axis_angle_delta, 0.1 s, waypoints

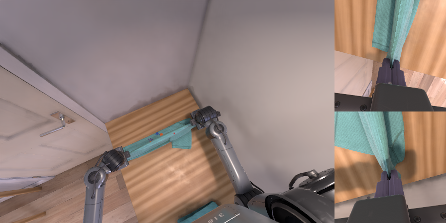R 377 -275 127, 18 0 -98, 98 0 18, 4. L 371 153 127, 18 0 -98, -98 0 -18, 4. Base. Camera 210 -24 959, 33 -16 -93, -43 -90 0

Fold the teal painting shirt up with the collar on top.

right position: -1.0 0.0 -0.9; rotation: 0.05 -1.00 0.00 1.7; gripper: 0.0
left position: -1.0 0.0 -0.9; rotation: -0.14 -0.99 0.00 1.6; gripper: 0.0
base: 0.1 0.0 0.0
